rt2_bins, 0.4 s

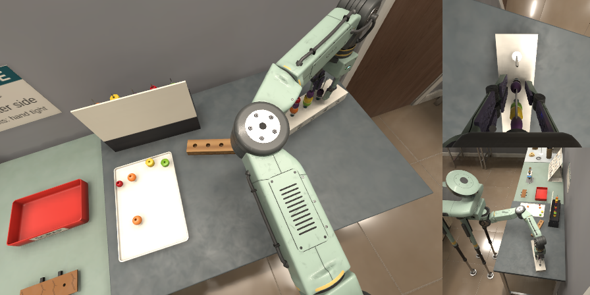R 753 -289 934, 0 0 -100, -97 -23 0, 34. Base. Camera 382 125 1486, 48 -8 -88, -34 -94 -10

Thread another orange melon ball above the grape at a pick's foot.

0 128 129 143 128 128 128 183 128 128 128
